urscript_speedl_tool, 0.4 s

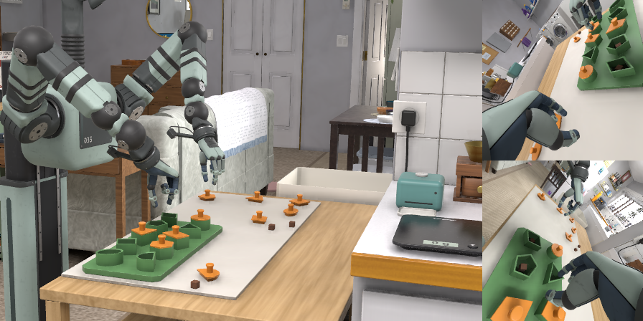R -184 426 1730, 0 100 2, 75 -1 66, 17, tips 13 18 105, 13 59 105, 6 37 59, -8 34 54. L -79 427 1996, 0 100 0, -58 0 82, 18, tips 12 -18 104, 13 -60 105, 5 -37 62, -9 -33 55. Base. Camera 1305, 0 18 98, 100 -2 0

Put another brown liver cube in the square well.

speedl(in_tool([-0.057, 0.281, 0.003, 0.00, 0.00, 0.71]), a=5) # right
rq_move(204) # right
set_thumb([0.000, 0.000, 0.000]) # right
set_index([0.000, 0.000, 0.000]) # right
set_middle([0.000, 0.000, 0.005]) # right
set_ring([0.000, 0.000, 0.000]) # right
speedl(in_tool([-0.015, 0.006, 0.000, 0.00, 0.00, -0.02]), a=5) # left
rq_move(200) # left
set_thumb([0.000, 0.000, 0.000]) # left
set_index([0.000, 0.000, 0.000]) # left
set_middle([0.000, 0.000, 0.000]) # left
set_ring([0.000, 0.000, 0.000]) # left
set_base([0.000, 0.000, 0.000])
